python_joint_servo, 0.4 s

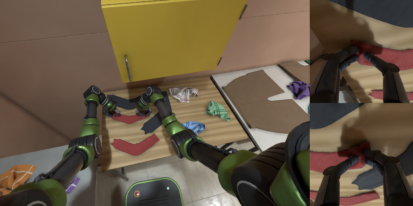R joints -15 26 65 39 -85 99, 600 -9 797, 0 0 -100, 9 -100 0, 14, tips 0 -16 144, 12 15 145, -12 15 145. L joints 5 32 57 37 -103 70, 627 208 796, 0 0 -100, -31 -95 0, 13, tips 0 16 144, 12 -15 145, -12 -14 145. Torso joints 626. Base. Head -9 54. Camera 105 -11 1622, 57 -9 -81, -15 -99 0
right.servo_j([-0.265, 0.461, 1.137, 0.685, -1.480, 1.722])
right.gripper.move(0.014)
right.move_thumb(0.000, -0.016, 0.144)
right.move_index(0.012, 0.015, 0.145)
right.move_middle(-0.012, 0.015, 0.145)
left.servo_j([0.095, 0.553, 0.986, 0.650, -1.803, 1.230])
left.gripper.move(0.013)
left.move_thumb(0.000, 0.016, 0.144)
left.move_index(0.012, -0.015, 0.145)
left.move_middle(-0.012, -0.014, 0.145)
torso.move(0.626)
base.move(0.000, 0.000, 0.000)
head.move(-0.152, 0.951)

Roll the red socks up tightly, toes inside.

right.servo_j([-0.264, 0.461, 1.134, 0.685, -1.480, 1.722])
right.gripper.move(0.000)
right.move_thumb(0.000, -0.003, 0.140)
right.move_index(0.012, 0.005, 0.143)
right.move_middle(-0.012, 0.005, 0.143)
left.servo_j([0.094, 0.550, 0.985, 0.650, -1.800, 1.228])
left.gripper.move(0.000)
left.move_thumb(0.000, 0.006, 0.140)
left.move_index(0.012, -0.007, 0.143)
left.move_middle(-0.012, -0.007, 0.142)
head.move(-0.152, 0.949)
